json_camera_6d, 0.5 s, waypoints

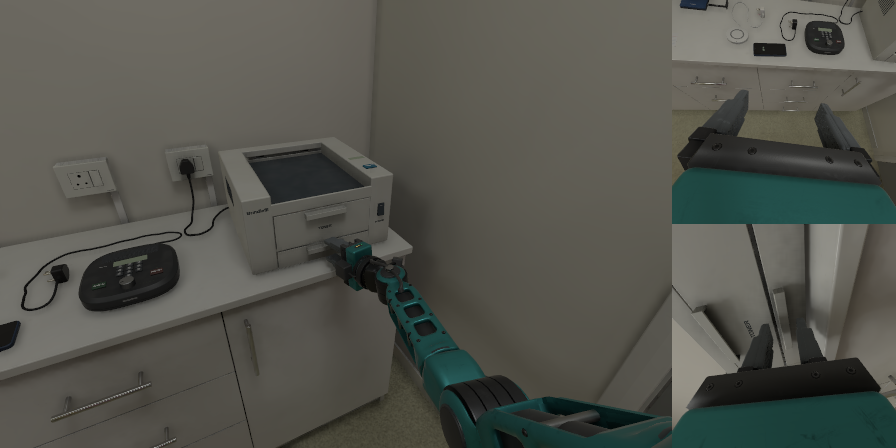R -8 62 797, -56 -26 79, 10 92 38, 35. L -486 164 172, -25 16 95, 95 -13 27, 94. Camera 504, 0 -86 -50
{"right": {"position": [-0.008, 0.062, 0.797], "rotation": [0.825, -0.287, 0.486, 0.098, 0.921, 0.377], "gripper": 0.035}, "left": {"position": [-0.486, 0.164, 0.172], "rotation": [-0.163, -0.980, 0.118, 0.953, -0.126, 0.274], "gripper": 0.094}}

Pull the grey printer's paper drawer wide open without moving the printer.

{"right": {"position": [-0.016, 0.059, 0.811], "rotation": [0.826, -0.288, 0.485, 0.100, 0.921, 0.377], "gripper": 0.035}, "left": {"position": [-0.486, 0.164, 0.172], "rotation": [-0.164, -0.979, 0.118, 0.953, -0.127, 0.274], "gripper": 0.094}}
